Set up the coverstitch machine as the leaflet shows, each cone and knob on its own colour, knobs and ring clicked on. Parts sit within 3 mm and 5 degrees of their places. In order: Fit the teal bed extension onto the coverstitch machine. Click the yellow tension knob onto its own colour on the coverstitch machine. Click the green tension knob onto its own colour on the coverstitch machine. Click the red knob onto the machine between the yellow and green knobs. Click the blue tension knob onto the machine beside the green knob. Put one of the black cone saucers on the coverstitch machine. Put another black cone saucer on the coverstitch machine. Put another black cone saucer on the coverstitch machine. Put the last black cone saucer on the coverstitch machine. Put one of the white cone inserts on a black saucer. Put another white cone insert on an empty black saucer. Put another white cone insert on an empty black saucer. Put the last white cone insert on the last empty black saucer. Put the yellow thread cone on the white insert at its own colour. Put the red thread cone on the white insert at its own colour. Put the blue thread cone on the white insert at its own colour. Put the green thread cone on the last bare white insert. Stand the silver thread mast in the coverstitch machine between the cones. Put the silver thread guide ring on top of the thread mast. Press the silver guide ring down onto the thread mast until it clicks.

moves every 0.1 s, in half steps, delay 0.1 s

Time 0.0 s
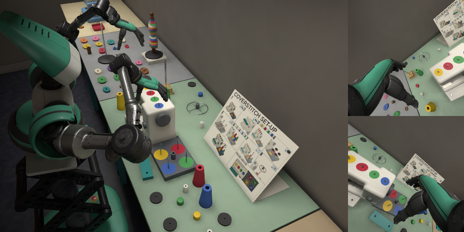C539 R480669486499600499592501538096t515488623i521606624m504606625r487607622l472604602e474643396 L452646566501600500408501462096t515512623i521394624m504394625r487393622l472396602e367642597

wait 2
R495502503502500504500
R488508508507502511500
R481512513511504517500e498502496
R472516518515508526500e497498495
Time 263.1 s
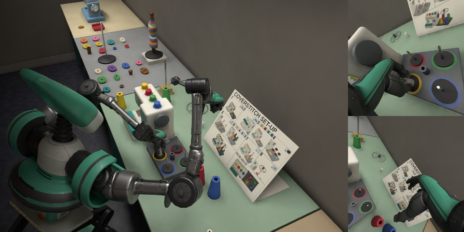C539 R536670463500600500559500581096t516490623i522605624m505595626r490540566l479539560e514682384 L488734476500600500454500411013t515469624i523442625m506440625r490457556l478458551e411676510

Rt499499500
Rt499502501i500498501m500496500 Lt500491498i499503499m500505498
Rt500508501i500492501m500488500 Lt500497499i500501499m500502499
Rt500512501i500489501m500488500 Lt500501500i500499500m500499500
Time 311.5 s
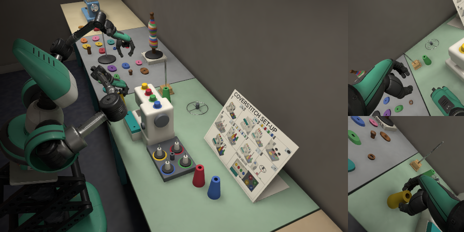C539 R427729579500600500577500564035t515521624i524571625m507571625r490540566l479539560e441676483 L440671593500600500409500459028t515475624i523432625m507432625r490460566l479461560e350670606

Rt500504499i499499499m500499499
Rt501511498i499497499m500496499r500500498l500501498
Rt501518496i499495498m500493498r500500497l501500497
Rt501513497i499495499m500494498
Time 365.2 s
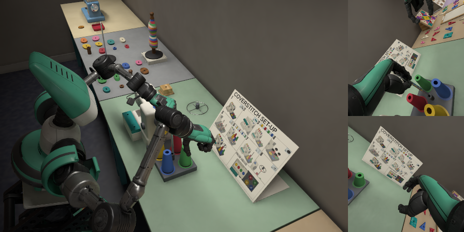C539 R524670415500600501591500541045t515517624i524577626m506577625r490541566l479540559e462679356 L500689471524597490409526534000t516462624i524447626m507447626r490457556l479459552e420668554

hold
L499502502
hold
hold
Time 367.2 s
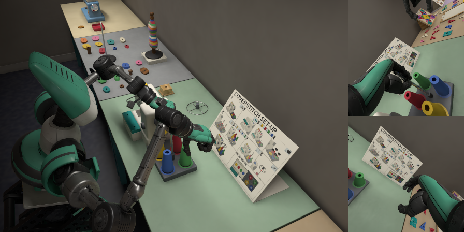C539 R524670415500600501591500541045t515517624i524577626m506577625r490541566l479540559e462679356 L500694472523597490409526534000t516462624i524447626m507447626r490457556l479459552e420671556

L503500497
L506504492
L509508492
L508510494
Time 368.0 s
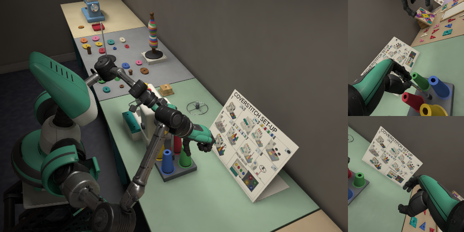C539 R524670415500600501591500541045t515517624i524577626m506577625r490541566l479540559e462679356 L501698470523597490409525534000t516462624i524447626m507447626r490457556l479459552e421672554

L499518502
L500516500
L498510499
hold
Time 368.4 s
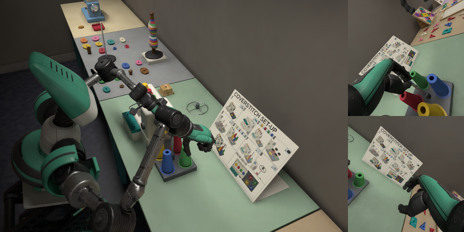C539 R524670415500600501591500541045t515517624i524577626m506577625r490541566l479540559e462679356 L501701470523597490409525534000t516462624i524447626m507447626r490457556l479459552e421673555

Lm499504498
hold
hold
Lt500497499i499502499m500502499
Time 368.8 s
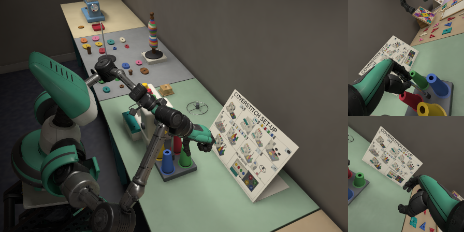C539 R524670415500600501591500541045t515517624i524577626m506577625r490541566l479540559e462679356 L501701470524597490409526534000t516462624i524447625m506447625r490457556l479459552e421673555

L500500500t500501500i500499500m501500500
Lm501499500
Lt500502500i500498500m500498500
Lt500502500i500498500m500497500
L500498500t500503500i500497500m500496500
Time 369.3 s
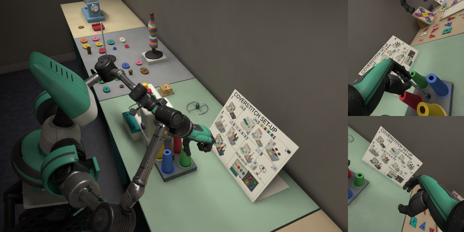C539 R524670415500600501591500541045t515517624i524577626m506577625r490541566l479540559e462679356 L501702470523597490409525534003t516464624i525446626m507446626r490457556l479459552e421673555

Lt500508500i500489500m500489500r500501502l500501502
Lr500502506l501503503
Lt499505500i499493500m500493500l500502505
Lm500498500r500501503l500500504
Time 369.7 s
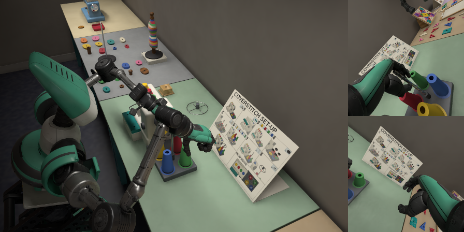C539 R524670415500600501591500541045t515517624i524577626m506577625r490541566l479540559e462679356 L501701470523597490409526534018t516470624i525437626m506436625r490459559l479460553e421673555

Lr500500502l500500502
Lr500500502l500500502
hold
Lr500500502l500500502
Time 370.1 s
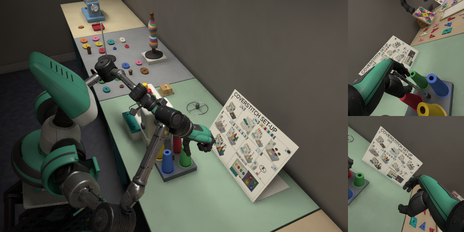C539 R524670415500600501591500541045t515517624i524577626m506577625r490541566l479540559e462679356 L501701470524597490409526534022t515472624i524435626m506434625r490459563l479461557e421673555

Lr500500502
hold
hold
Lr500500501
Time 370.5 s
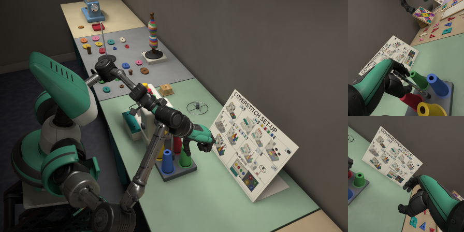C539 R524670415500600501591500541045t515517624i524577626m506577625r490541566l479540559e462679356 L501701470524597490409526534022t515472624i524435626m506434625r490459565l478461559e421673555

L500492500
L500480500
L500466500
L498454499
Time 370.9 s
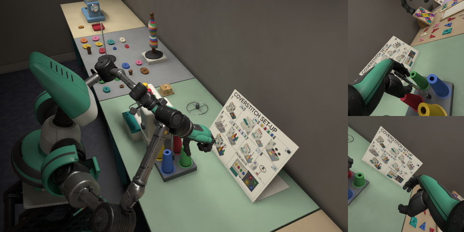C539 R524670415500600501591500541045t515517624i524577626m506577625r490541566l479540559e462679356 L501700470524597490409526534022t515472624i524435626m506434625r490460566l478461559e421673555

L498444499
L498436499e495470488
L500434500
L500438500
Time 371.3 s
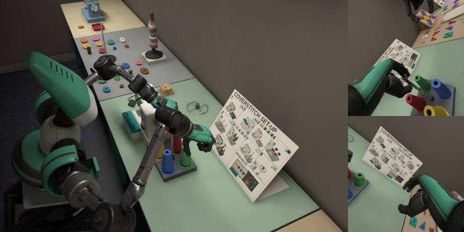C539 R524670415500600501591500541045t515517624i524577626m506577625r490541566l479540559e462679356 L501691470524597490409526534022t515472624i524435626m506434625r490460566l478461559e421668553

L499454502
L497476500
hold
hold
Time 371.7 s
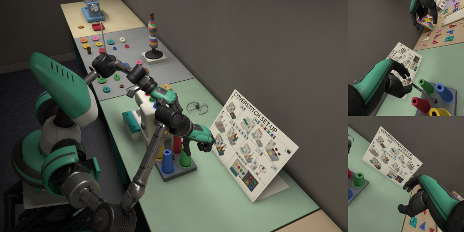C539 R524670415500600501591499541045t515517624i524577626m506577625r490541566l479540559e462679357 L501680470524597490409526534022t515472624i524435626m506434625r490460566l478461559e421665551

hold
hold
L500494518500494500500t500502500i500497500m500498500
L498486540500490503500t500508500i500492500m500492500
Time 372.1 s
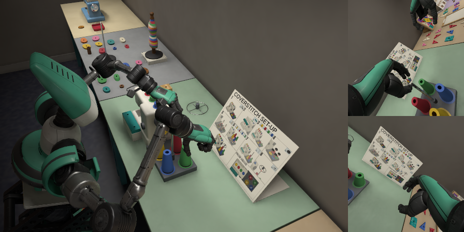C539 R524670415500600501591500541045t515517624i524577626m506577625r490541566l479540559e462679357 L501680470524597490409526534022t515472624i524435626m506434625r490460566l478461559e421665551

L498480558502486504500
L496480570502484504500m500495500e474488522
L497480581502480504500
L495480593500478506500
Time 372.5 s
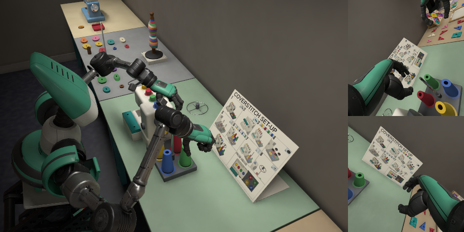C539 R524670415500600501591500541045t515517624i524577626m506577625r490541566l479540559e462679356 L501677481522597493406523526037t515479624i524427626m506427626r490460566l478461559e417664555

L496486601502476507500
L498490605502476507500
L498498605502476507500e467500527
L496504604500476506500
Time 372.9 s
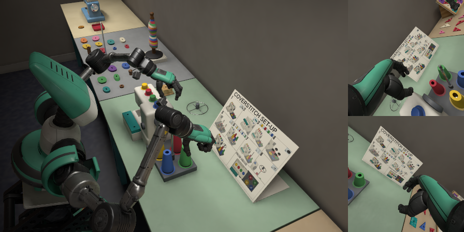C539 R524670415500600501591500541045t515517624i524577626m506577625r490541566l479540559e462679356 L500674501519598497402520510038t515480624i524427626m506427626r490460566l478461559e410664561

L495510605500474506500
L496514604500474506500
L497520602502476507500
L497526597502478507500e474514522
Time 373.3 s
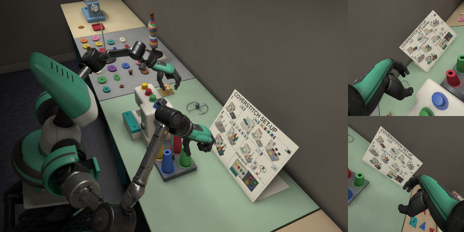C539 R524670415500600501591500541045t515517624i524577626m506577625r490541566l479540559e462679356 L500675519516599499401516495038t515480624i524427626m506427626r490460566l478461559e404666567

L498528590500480506500e473510519
L497528578499480504500
L497526566499484504500
L499522551500488503500
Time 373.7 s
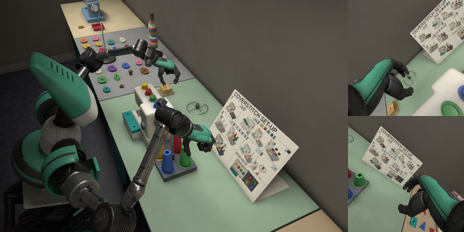C539 R524670415500600501591500541045t515517624i524577626m506577625r490541566l479540559e462679356 L499681539512599501403512480038t515480624i524427626m506427626r490460566l478461559e399669571

L498512530502492501500
hold
hold
L500498500
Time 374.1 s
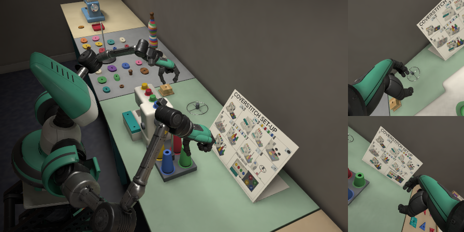C539 R524670415500600501591500541045t515517624i524577626m506577625r490541566l479540559e462679357 L499684548510599502404510472038t515480624i524427626m506427626r490460566l478461559e397671572

hold
B501502495
B504506482
B509512463
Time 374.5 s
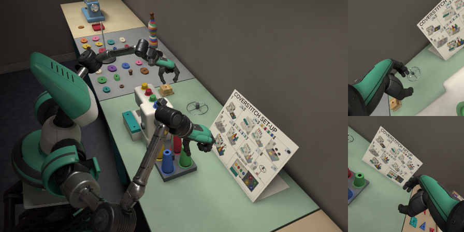C539 R523670415500600501591500541045t515517624i524577626m506577625r490541566l479540559e462679356 L499684548510599503404510473038t515480624i524427626m506427626r490460566l478461559e398671572

B514517447
B516520437
R502500501499500502500 B517521436
B515519442
